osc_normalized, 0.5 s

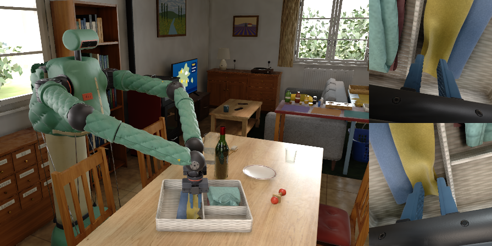R 1013 -289 69, 2 2 -100, 89 46 3, 22. L 938 -146 69, 2 2 -100, -89 -46 -3, 22. Base. Camera 1540 -1344 811, -46 84 -30, 88 48 0

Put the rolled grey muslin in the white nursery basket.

[-0.152, -0.080, 0.389, -0.018, 0.028, 0.001, 0.42, -0.152, -0.074, 0.380, -0.006, 0.024, 0.000, 0.41, 0.000, 0.000, 0.000]
